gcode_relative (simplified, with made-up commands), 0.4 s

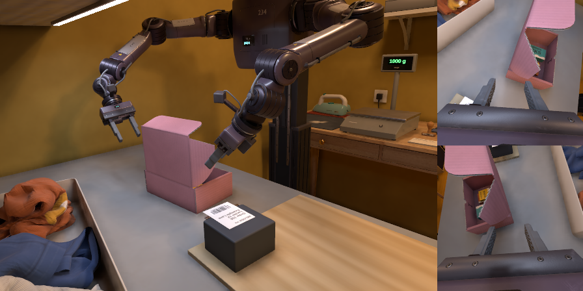R 612 -178 188, 2 67 -74, 98 -15 -11, 54. L 585 226 187, 10 -67 -74, -95 -28 12, 54. Base. Camera 1088 758 442, -66 -69 -29, -71 70 -4

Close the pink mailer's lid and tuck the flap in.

T1 G91 G1 X13.3 Y20.4 Z-4.9 A3.1 B-6.4 C10.8 S53.6
T2 G91 G1 X16.7 Y-18.7 Z-4.2 A-2.0 B-7.0 C-10.5 S53.9
